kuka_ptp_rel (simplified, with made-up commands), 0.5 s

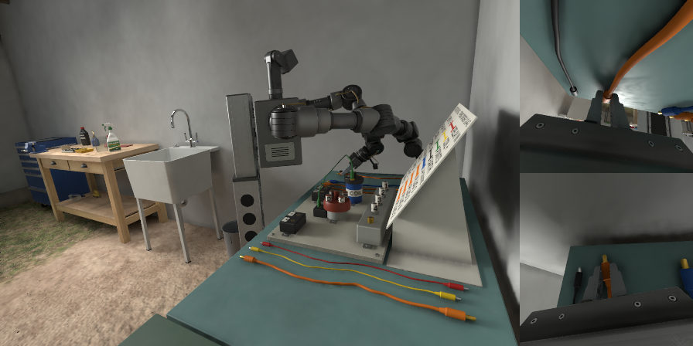R joints 88 -9 -122 43 -53 -22 -16, 781 -81 816, 67 -21 -71, -30 -95 0, 14. L joints 102 -6 -138 89 -67 52 -38, 384 146 816, -62 33 -71, -47 -88 0, 14. Torso joints 657. Base. Camera 15 -1268 1237, -5 96 -26, 100 3 -9

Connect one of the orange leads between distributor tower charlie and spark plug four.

R: PTP_REL {A1 8.83, A2 4.93, A3 11.37, A4 5.39, A5 -20.55, A6 10.95, A7 9.28}
R: GRIP(0.3)
L: PTP_REL {A1 16.35, A2 8.71, A3 16.49, A4 18.78, A5 0.84, A6 -6.80, A7 10.92}
L: GRIP(0.3)
